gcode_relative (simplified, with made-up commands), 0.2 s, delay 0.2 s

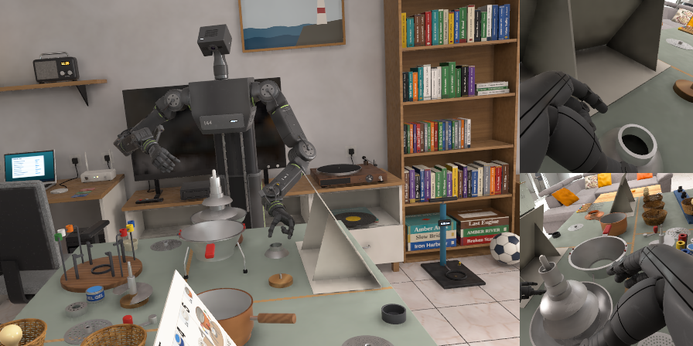R 422 -129 1040, -7 79 -61, 100 9 0, 81, tips 13 -10 103, 18 89 104, 3 90 105, -11 90 102, -24 88 86. L 584 280 793, 76 -23 -61, -30 -95 -1, 41, tips 13 -3 104, 13 -76 105, 5 -36 62, -8 -34 56, -18 -33 50. Base. Camera 2134 488 1348, -97 -16 -20, -15 99 -8

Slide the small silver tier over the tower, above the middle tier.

T1 G91 G1 X0.1 Y-0.3 Z-0.1
T2 G91 G1 X4.2 Y-1.2 Z-3.1 A0.0 B0.0 C0.0 S41.0
